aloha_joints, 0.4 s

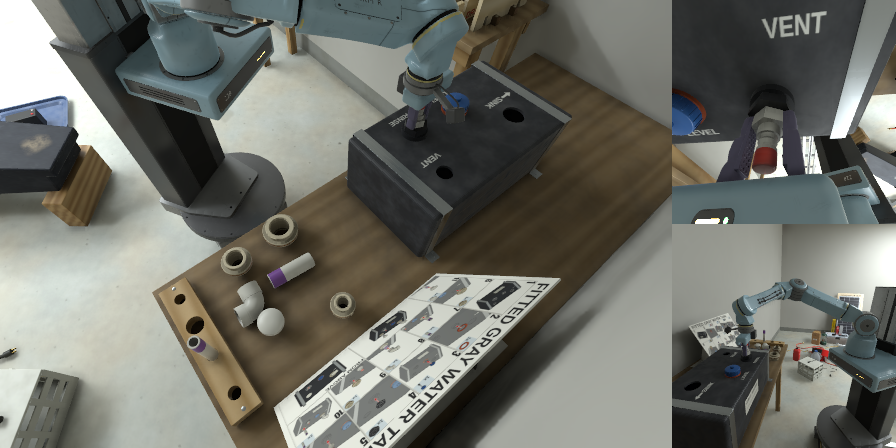R joints 38 66 66 78 146 -88 78, 668 -77 210, 0 0 -100, -39 -92 0, 29. Torso joints 526. Camera 732 -648 729, -20 47 -86, 93 37 -1
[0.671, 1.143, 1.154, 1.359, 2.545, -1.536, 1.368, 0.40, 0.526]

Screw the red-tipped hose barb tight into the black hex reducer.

[0.602, 1.015, 0.940, 1.404, 2.672, -1.358, 2.066, 0.33, 0.525]
